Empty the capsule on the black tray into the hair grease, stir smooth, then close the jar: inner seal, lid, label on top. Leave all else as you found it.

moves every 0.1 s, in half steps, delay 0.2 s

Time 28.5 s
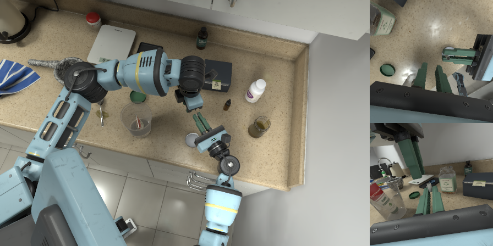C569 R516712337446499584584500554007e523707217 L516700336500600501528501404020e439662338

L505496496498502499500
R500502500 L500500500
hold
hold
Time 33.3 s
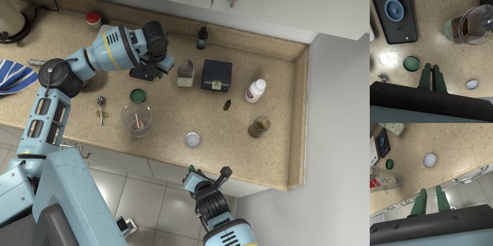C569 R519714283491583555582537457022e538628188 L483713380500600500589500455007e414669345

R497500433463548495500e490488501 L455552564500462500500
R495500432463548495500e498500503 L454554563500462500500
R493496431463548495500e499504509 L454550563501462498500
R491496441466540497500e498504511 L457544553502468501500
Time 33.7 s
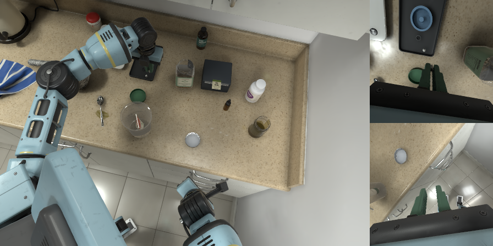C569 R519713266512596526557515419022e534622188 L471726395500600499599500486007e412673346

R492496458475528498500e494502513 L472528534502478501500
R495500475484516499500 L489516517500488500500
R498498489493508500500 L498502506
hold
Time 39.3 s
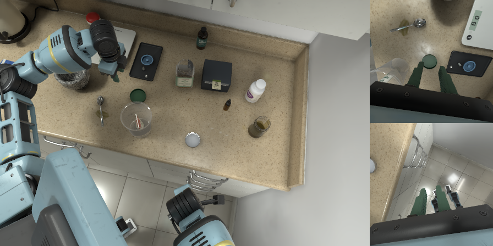C569 R517712258517598508540500408022e533622190 L448703370499600503517497599035e379670341

L476510467499438497500
L478516468501438498500
L479524467501440498500
L479530467499440497500
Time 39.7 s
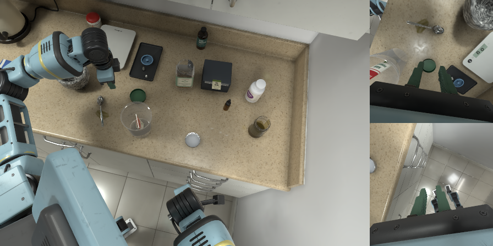C569 R517712258517598508540500408022e533622190 L443705363499600504471496596035e372671338

L478534468499440497500
L478534468501440498500
L478534468501440498500
L479534470499440497500
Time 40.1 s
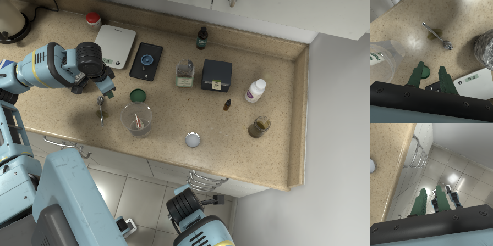C569 R517712258517598508540500408022e533622190 L438712356499600505432496574035e365672334

L479534470499440497500
L479534467499440497500e471506483
L479532467501440498500e472508481
L478532468502440497500e473506480
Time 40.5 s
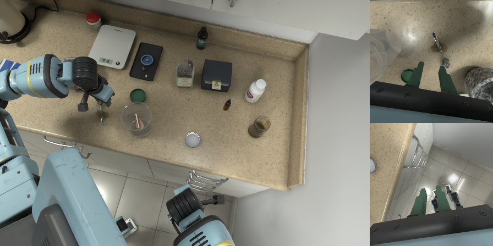C569 R517712258517598508540500408022e533622190 L433719349499600505407497537035e358672330

L478534468502440497500e476504479
L479532470501442496500
L486524478499458497500
L492512487501474498500
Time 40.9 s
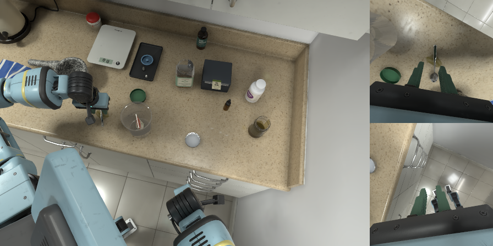C569 R517713258517598508540500408022e533622190 L429726343499600506400499493035e353673326

L496506495500488500500
hold
hold
hold
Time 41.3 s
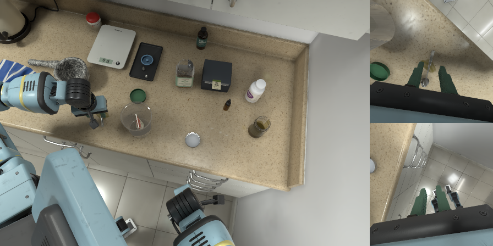C569 R517712258517598508540500408022e533622190 L427728341499600506402500481035e351673325

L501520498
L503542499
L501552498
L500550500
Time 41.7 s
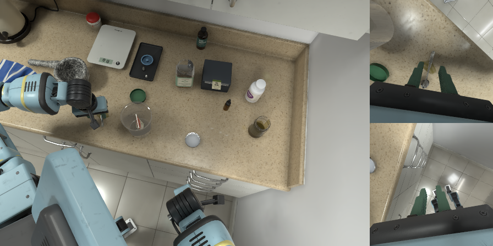C569 R517712258517598508540500408022e533622190 L428733341499600506402500482035e352673325

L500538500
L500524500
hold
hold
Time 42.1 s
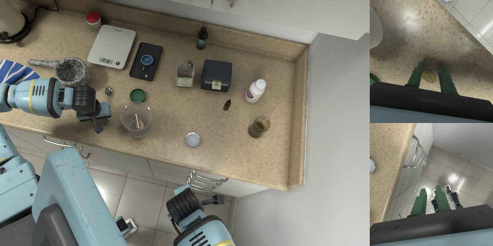C569 R517712258517598508540500408022e533622190 L428741341499600506402500482035e353673326

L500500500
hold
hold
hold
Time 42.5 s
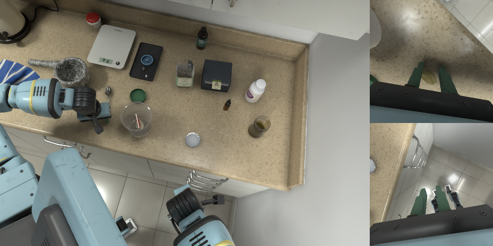C569 R517712258517598508540500408022e533622190 L428741341499600506402500482035e353673326

L502480501
L503462507
L515456532500502500500
L526460555500504500500
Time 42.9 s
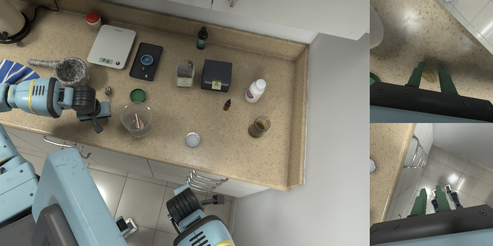C569 R517712258517598508540500408022e533622190 L428737341499600506402500482035e352673326

L524472554500504500500
L516484537
L508492517
hold
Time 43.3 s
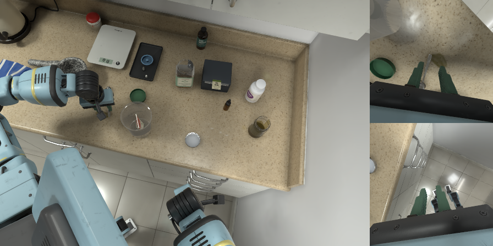C569 R517713258517598508540500408022e533622190 L433731351499600506401500484035e358673330

L500500500
hold
L500504500
L502518501500504500500
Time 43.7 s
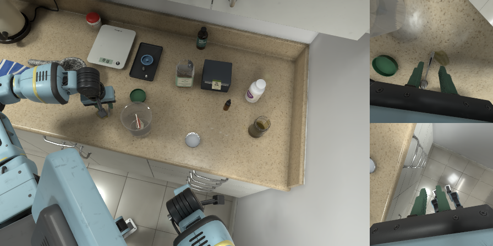C569 R517712258517598508540500408022e533622190 L433731352499600507401500484035e358673330

L502534501500506500500
L502542501
L503542499500502500500
L501532498
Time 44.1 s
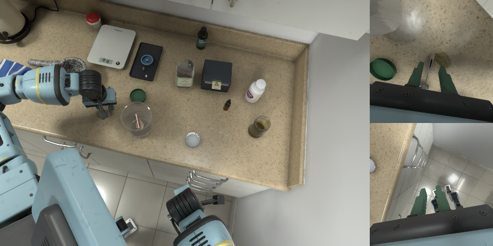C569 R517712258517598508540500408022e533622190 L433737352499600506401500486035e359673330

L500518500
hold
L500502500
hold
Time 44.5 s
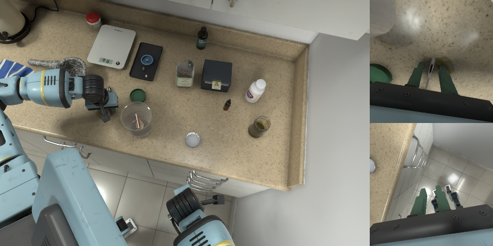C569 R517712258517598508540500408022e533622190 L433741352499600506401500487035e359673331

hold
hold
L500502500
L500506500
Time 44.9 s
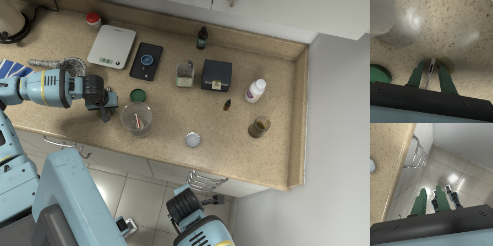C569 R517712258517598508540500408022e533622190 L433742352499600507401500487035e359673331

L500508500
L500508500
L500508500
L500500500
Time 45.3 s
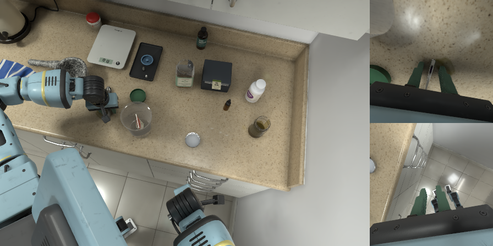C569 R517712258517598508540500408022e533622190 L433743352499600507401500487035e360673331

hold
hold
hold
hold
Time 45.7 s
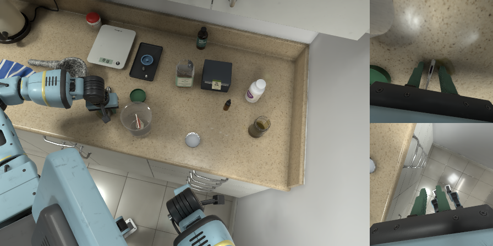C569 R517712258517598508540500408022e533622190 L433743352499600506401500487035e360673331

hold
L500500500500500500493
hold
L500500500500500500493
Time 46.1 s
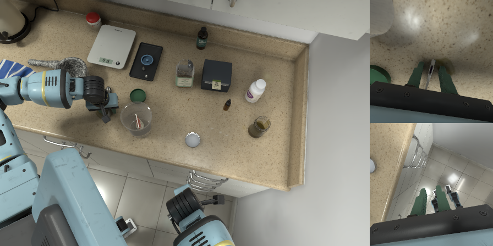C569 R517712258517598508540500408022e533622190 L433743352499600507401500487028e360673331

L500500500500500500493
hold
L500500500500500500493
hold
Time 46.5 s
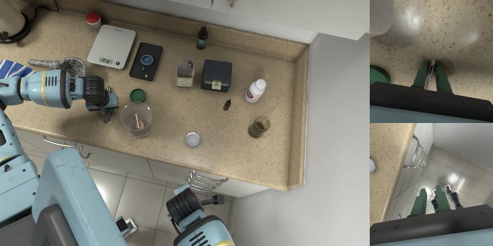C569 R517712258517598508540500408022e533622190 L433743352499600507401500487014e360673331

L500500500500500500495
hold
L500500500500500500497
hold
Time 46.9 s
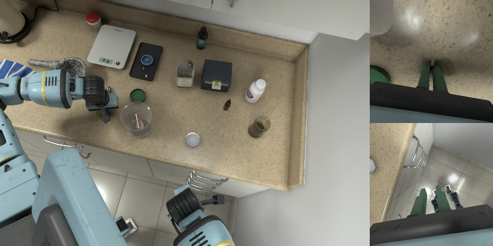C569 R517712258517598508540500408022e533622190 L433743352499600507401500487009e360673331

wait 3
R519504479498506506500 L502490501489500498500
R537506459495512511500 L501480503478500497500
R545508451494514516500 L501468503467500495500
R543506454496512514500 L501460506458500494500
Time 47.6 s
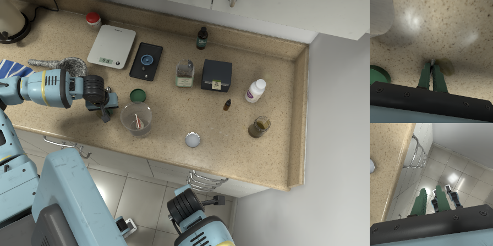C569 R521713254513599505536500407022e536623186 L433741352500600499401500487008e360673331

R526504472496506509500 L498456511454500493500
R507502490498502503500 L498450513457502493500
L501436510467506492500
L504420505481512492500
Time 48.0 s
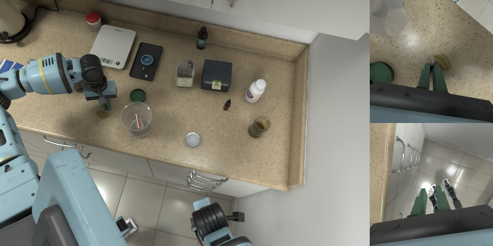C569 R527714247506600503531500405022e541626178 L433731354504594467401500487008e363673333

L508416498499528487500
L516418494514542483500
L520424492520550480500
L522430493522552478500
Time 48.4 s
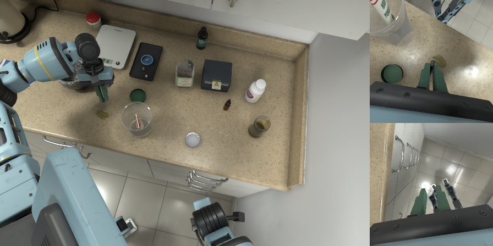C569 R527714248507600502531500405022e541626178 L435716354506592461400508502008e366672335

L522432493522552478500
L520430492520552477500
L523430491520552477500
L527432489522550478500
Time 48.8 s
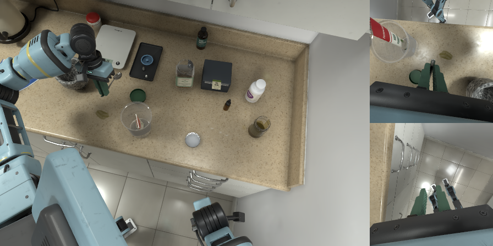C569 R527714248507600502531500405022e541626178 L439700353509596473411520541008e368671336

L532438488523550479500
L539444485522552481500
L551456481523552484500
L562464479526552486500e543482519
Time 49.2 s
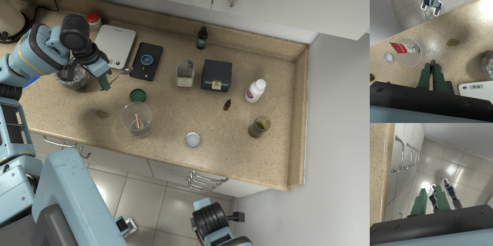C569 R527714248507600502531500405022e541626178 L446686350516597484438523575008e373669338

L569472476527552489500e547478519
L573478474527552489500e551480517
L576486472527552492500e557486516
L578488473530552491500
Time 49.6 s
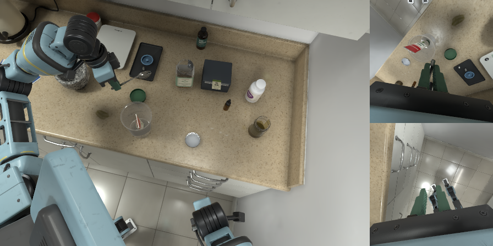C569 R527714248507600502531500405022e541626179 L459678345521598495474511596008e383665342

L581494472529552493500
L583502473529552496500
L581510475532550499500
L581514475532550502500
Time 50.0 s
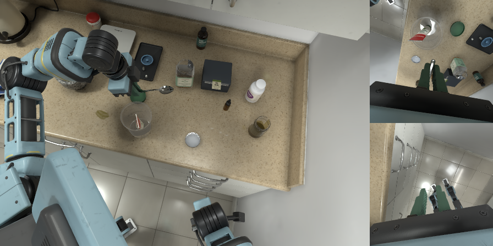C569 R527714248507600502531500405022e541626178 L479677338527596507518487598008e397662344

L581516475533550505500
L582516478532550507500e574488497
L582516478533548508500e569486493
L580514477534548506500
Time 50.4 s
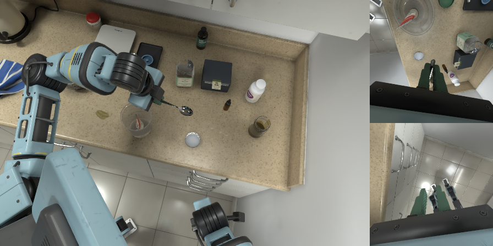C569 R527714248507600502531500405022e541626178 L494680334529594518549469581008e413661345

L581514475534550506500
L583516476533550508500
L585514477532548509500
L584510479534546510500
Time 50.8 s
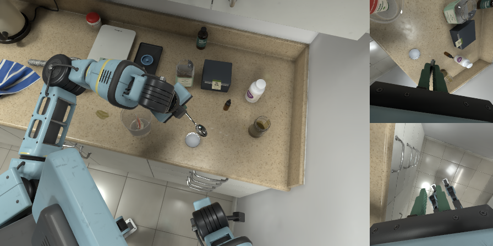C569 R527714248507600502531500405022e541626178 L512683328532590530576456548008e429659341

L583504480536546514500
L583498480536544519500e571474461
L584494482536542519500
L584492482537542520500
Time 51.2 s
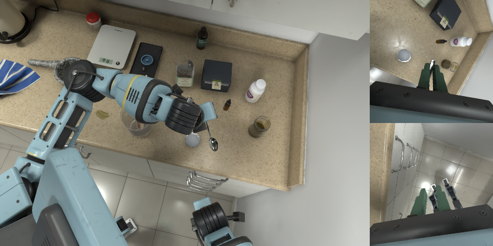C569 R527714248507600502531500405022e541626178 L530685324536584541591458507008e445656334

L583494483537542520500
L585492484537542520500
L585492484537542520500
L580492484534540520500
